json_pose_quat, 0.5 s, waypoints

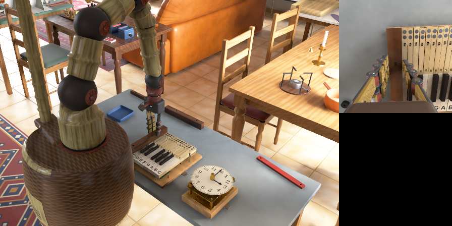R 463 144 87, 0 -1 -100, 14 -99 1, 29. Base. Camera -385 -969 1095, 54 64 -54, 77 -64 2
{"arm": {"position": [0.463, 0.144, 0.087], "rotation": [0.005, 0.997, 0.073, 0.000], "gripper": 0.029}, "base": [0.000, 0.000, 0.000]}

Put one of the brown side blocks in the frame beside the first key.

{"arm": {"position": [0.463, 0.144, 0.075], "rotation": [0.002, 0.998, 0.068, 0.001], "gripper": 0.001}}
